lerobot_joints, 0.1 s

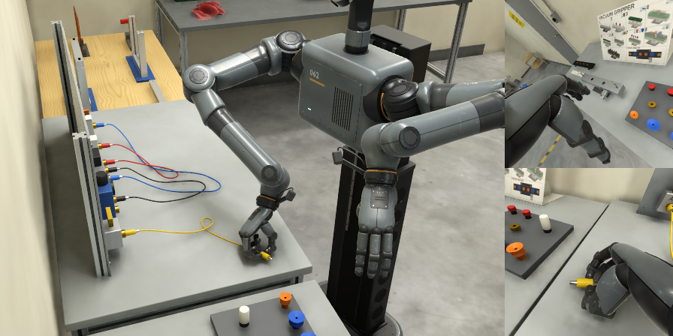R joints 75 33 -101 112 -159 63 -34, 411 75 9, 3 50 -86, 97 -22 -10, 1, tips 16 32 107, 25 56 108, 6 44 71, -13 40 63. L joints 69 125 -67 122 -100 68 -112, 441 435 303, 0 0 -100, -71 -71 0, 96, tips 17 13 122, 29 -106 123, 6 -107 125, -18 -107 121. Torso joints 729. Base. Camera 1175 1002 1075, -52 -66 -54, -79 61 2
{"right_j1.pos": 75.2, "right_j2.pos": 32.8, "right_j3.pos": -101.5, "right_j4.pos": 112.2, "right_j5.pos": -158.8, "right_j6.pos": 62.6, "right_j7.pos": -33.6, "right_grip.pos": 1, "right_thumb_x.pos": 15.7, "right_thumb_y.pos": 32.5, "right_thumb_z.pos": 106.8, "right_index_x.pos": 24.8, "right_index_y.pos": 55.7, "right_index_z.pos": 107.8, "right_middle_x.pos": 5.6, "right_middle_y.pos": 43.7, "right_middle_z.pos": 71.5, "right_ring_x.pos": -13.2, "right_ring_y.pos": 40.0, "right_ring_z.pos": 63.1, "left_j1.pos": 69.3, "left_j2.pos": 125.0, "left_j3.pos": -67.0, "left_j4.pos": 121.9, "left_j5.pos": -100.3, "left_j6.pos": 68.2, "left_j7.pos": -112.3, "left_grip.pos": 100, "left_thumb_x.pos": 16.9, "left_thumb_y.pos": 12.6, "left_thumb_z.pos": 122.0, "left_index_x.pos": 29.1, "left_index_y.pos": -106.0, "left_index_z.pos": 123.5, "left_middle_x.pos": 5.6, "left_middle_y.pos": -106.9, "left_middle_z.pos": 124.6, "left_ring_x.pos": -18.0, "left_ring_y.pos": -107.0, "left_ring_z.pos": 121.0, "t1.pos": 728.8, "forward.pos": 0.0, "left.pos": 0.0, "turn_left.pos": 0.0}

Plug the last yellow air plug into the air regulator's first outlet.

{"right_j1.pos": 77.0, "right_j2.pos": 34.3, "right_j3.pos": -100.4, "right_j4.pos": 114.3, "right_j5.pos": -156.6, "right_j6.pos": 63.2, "right_j7.pos": -34.3, "right_grip.pos": 0, "right_thumb_x.pos": 17.7, "right_thumb_y.pos": 38.4, "right_thumb_z.pos": 104.8, "right_index_x.pos": 23.8, "right_index_y.pos": 49.7, "right_index_z.pos": 105.8, "right_middle_x.pos": 5.6, "right_middle_y.pos": 43.7, "right_middle_z.pos": 68.5, "right_ring_x.pos": -13.2, "right_ring_y.pos": 40.1, "right_ring_z.pos": 60.7, "left_j1.pos": 69.3, "left_j2.pos": 124.9, "left_j3.pos": -67.0, "left_j4.pos": 121.9, "left_j5.pos": -100.4, "left_j6.pos": 68.1, "left_j7.pos": -112.3, "left_grip.pos": 100, "left_thumb_x.pos": 16.8, "left_thumb_y.pos": 12.6, "left_thumb_z.pos": 122.0, "left_index_x.pos": 29.1, "left_index_y.pos": -106.0, "left_index_z.pos": 123.5, "left_middle_x.pos": 5.6, "left_middle_y.pos": -106.9, "left_middle_z.pos": 124.6, "left_ring_x.pos": -18.0, "left_ring_y.pos": -107.0, "left_ring_z.pos": 121.0, "t1.pos": 729.0, "forward.pos": 0.0, "left.pos": 0.0, "turn_left.pos": 0.0}
